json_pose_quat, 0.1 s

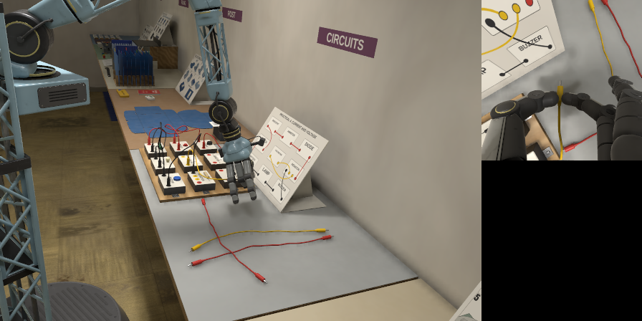R 569 -446 93, 20 -35 -91, -88 -48 -1, 4, tips 0 -17 158, 30 94 176, 0 9 161, -30 101 174. Base. Camera -431 -1201 712, 72 58 -39, 65 -76 8
{"arm": {"position": [0.569, -0.446, 0.093], "rotation": [0.101, 0.840, -0.502, 0.180], "gripper": 0.004, "thumb": [0.000, -0.017, 0.158], "index": [0.030, 0.094, 0.176], "middle": [0.000, 0.009, 0.161], "ring": [-0.030, 0.101, 0.174]}, "base": [0.000, 0.000, 0.000]}

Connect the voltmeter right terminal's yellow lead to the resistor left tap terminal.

{"arm": {"position": [0.571, -0.428, 0.115], "rotation": [0.040, 0.846, -0.524, 0.092], "gripper": 0.000, "thumb": [0.000, -0.002, 0.149], "middle": [0.000, -0.016, 0.141], "ring": [-0.030, 0.097, 0.176]}}
